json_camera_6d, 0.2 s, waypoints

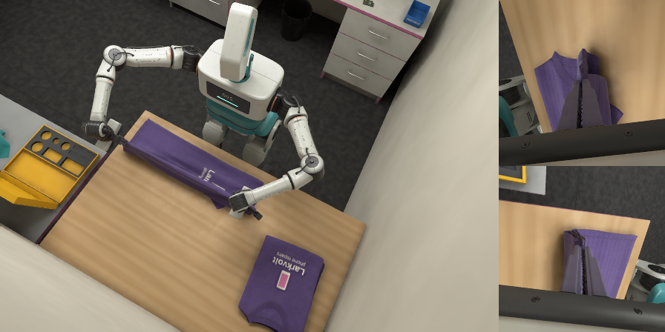R -568 -110 1714, 8 12 99, 47 -88 7, 4. L -17 163 1639, 8 11 99, -47 88 -6, 3. Base. Camera 2456, 8 -41 -91
{"right": {"position": [-0.568, -0.110, 1.714], "rotation": [-0.880, -0.457, 0.129, 0.468, -0.881, 0.067], "gripper": 0.004}, "left": {"position": [-0.017, 0.163, 1.639], "rotation": [0.880, 0.459, -0.125, -0.469, 0.881, -0.061], "gripper": 0.003}, "base": [0.000, 0.000, 0.000]}

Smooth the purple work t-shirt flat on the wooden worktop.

{"right": {"position": [-0.572, -0.103, 1.714], "rotation": [-0.879, -0.458, 0.133, 0.471, -0.877, 0.092], "gripper": 0.000}, "left": {"position": [-0.022, 0.169, 1.638], "rotation": [0.880, 0.458, -0.129, -0.469, 0.880, -0.076], "gripper": 0.002}, "base": [0.000, 0.000, 0.000]}
